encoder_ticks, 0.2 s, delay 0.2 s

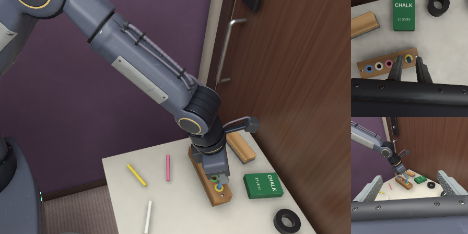R joints 51 0 -1 115 67 86 50, 382 -319 1144, 66 74 -15, 75 -67 1, 110. L joints -28 53 -4 82 -31 35 27, 585 -35 906, 36 -12 -92, -33 -94 0, 25. Torso joints 506. Camera 318 -329 1490, 28 62 -74, 94 -34 7
2628,2042,2037,3354,2806,3026,2622,110,1726,2655,2004,2976,1700,2442,2359,25,506

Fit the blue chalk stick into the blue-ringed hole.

2628,2042,2037,3354,2806,3027,2621,110,1731,2695,1990,2975,1693,2399,2369,25,506
